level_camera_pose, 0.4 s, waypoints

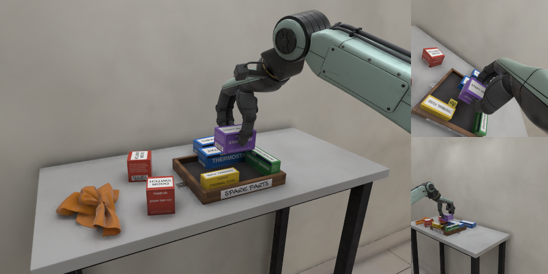R 69 220 634, -7 99 14, -42 -15 90, 48, tips 19 22 149, 31 89 150, 9 90 150, -13 51 68. Camera 339, 0 35 94, 100 -1 0
R517555409493599514458485590048t500500500i500500500m500500500r500500500

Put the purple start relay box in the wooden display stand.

R525557402494599513458486590034t501511499i499494499m500495499
